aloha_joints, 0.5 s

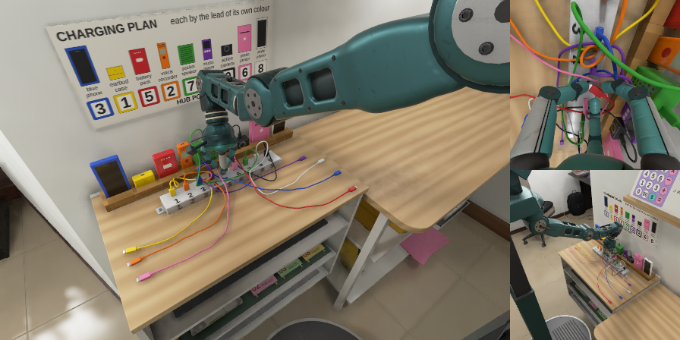R joints -1 50 32 12 -114 21, 575 22 57, 10 -4 -99, 94 -32 10, 24, tips 0 -20 153, 18 10 153, -18 10 152. Torso joints 742. Base. Camera 10 283 592, 61 -42 -67, -55 -83 1
[-0.013, 0.873, 0.564, 0.205, -1.995, 0.372, 0.16, 0.000, -0.020, 0.153, 0.018, 0.010, 0.153, -0.018, 0.010, 0.152, 0.742, 0.000, 0.000, 0.000]

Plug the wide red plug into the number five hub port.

[0.009, 0.978, 0.362, 0.232, -1.936, 0.386, 0.17, 0.000, -0.021, 0.153, 0.018, 0.010, 0.153, -0.018, 0.010, 0.153, 0.742, 0.000, 0.000, 0.000]
